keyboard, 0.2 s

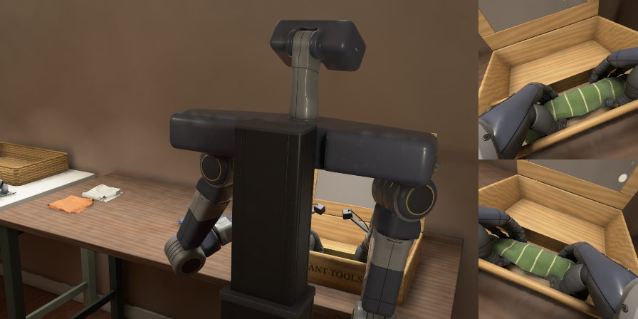R 347 676 1317, -39 92 7, 47 14 87, 37, tips 16 30 123, 21 86 126, 4 79 126, -13 86 122, -28 88 109. L 248 676 1368, 28 92 -28, -44 -14 -89, 35, tips 16 -31 122, 21 -85 125, 4 -79 126, -13 -85 122, -27 -86 110. Base. Camera 1538, 1 25 97, 100 -2 0

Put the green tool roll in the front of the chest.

R> d1 w1 z8 thumb -1 5 1 index 0 -1 0 middle 1 -9 1 ring 0 -5 0 little 0 -7 0 L> f1 w1 z7 thumb -1 -7 1 index 0 2 0 middle 1 9 0 ring 0 5 0 little 0 6 0
